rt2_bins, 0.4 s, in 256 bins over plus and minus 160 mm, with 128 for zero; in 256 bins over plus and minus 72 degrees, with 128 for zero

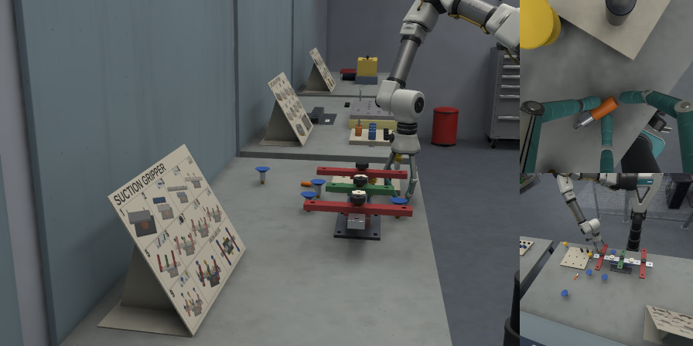R 345 -314 16, 0 0 -100, -100 1 0, 24, tips 0 -15 200, 23 13 200, -12 8 201. Base. Camera 455 1519 603, 17 -95 -27, -98 -18 0

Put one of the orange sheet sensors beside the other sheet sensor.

0 128 128 149 128 128 128 242 128 128 128 128 128 128 128 128 128 128 128 128
